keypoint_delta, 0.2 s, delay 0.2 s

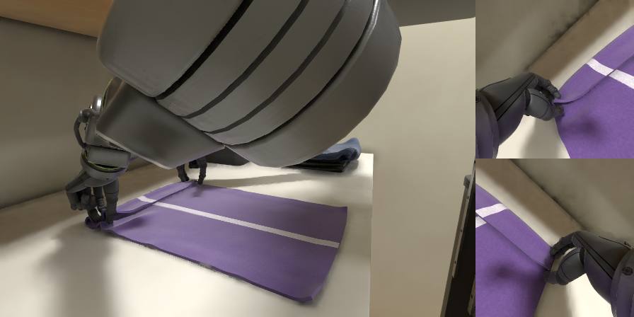R -122 202 644, -6 100 -5, -90 -4 43, 33, tips 12 16 104, 20 62 105, 5 62 105, -8 34 55, -18 33 50. L -240 202 427, 0 100 8, 85 4 -52, 13, tips 13 -30 104, 20 -56 105, 5 -55 104, -9 -34 53, -18 -34 48. Base. Camera 220, 0 22 97, 100 1 0

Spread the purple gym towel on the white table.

R500500500504501498496500502t500500500i500500500m501500500r500500500l499500499 L504500498551500469457500526t500530500i499474500m501473501r500500502l500500501 B500500500
